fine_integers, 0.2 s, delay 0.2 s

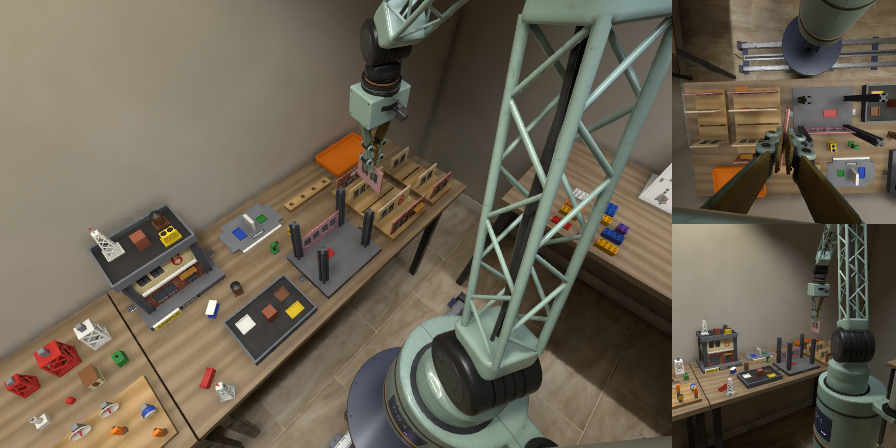R -132 -547 278, -1 -1 -100, 100 2 -1, 5. Base. Camera 343 -22 930, -33 -49 -80, -83 55 1
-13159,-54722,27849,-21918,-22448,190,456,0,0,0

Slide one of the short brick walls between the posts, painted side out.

-7313,-52989,28198,-20087,-24157,-60,0,-11,-13,5
